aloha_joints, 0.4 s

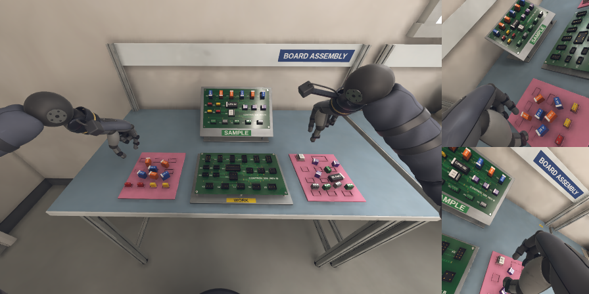R joints 71 42 -46 105 50 -102 49, 584 -224 199, 0 0 -100, 99 -11 0, 21, tips 15 21 124, 15 70 126, 6 43 74, -10 40 66, -21 39 60. L joints 78 85 -69 116 86 -62 12, 484 361 147, 0 0 -100, -94 35 0, 21, tips 15 -19 125, 15 -66 126, 6 -44 75, -10 -40 66, -21 -39 60. Torso joints 662. Base. Camera 133 11 517, 73 10 -67, 13 -99 0
[1.353, 1.478, -1.199, 2.020, 1.497, -1.089, 0.206, 0.21, 0.015, -0.019, 0.125, 0.015, -0.066, 0.126, 0.006, -0.044, 0.075, -0.010, -0.040, 0.066, -0.021, -0.039, 0.060, 1.234, 0.724, -0.804, 1.839, 0.868, -1.778, 0.858, 0.22, 0.015, 0.021, 0.124, 0.015, 0.070, 0.126, 0.006, 0.043, 0.074, -0.010, 0.040, 0.066, -0.021, 0.039, 0.060, 0.662, 0.000, 0.000, 0.000]

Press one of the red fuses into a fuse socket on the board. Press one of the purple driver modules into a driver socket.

[1.301, 1.546, -1.232, 2.100, 1.375, -1.029, 0.382, 0.11, 0.015, -0.028, 0.125, 0.015, -0.063, 0.126, 0.006, -0.044, 0.074, -0.010, -0.040, 0.067, -0.021, -0.039, 0.059, 1.151, 0.768, -0.810, 1.797, 0.803, -1.682, 0.860, 0.14, 0.015, 0.026, 0.123, 0.015, 0.062, 0.124, 0.006, 0.043, 0.073, -0.010, 0.040, 0.065, -0.021, 0.039, 0.059, 0.662, 0.000, 0.000, 0.000]
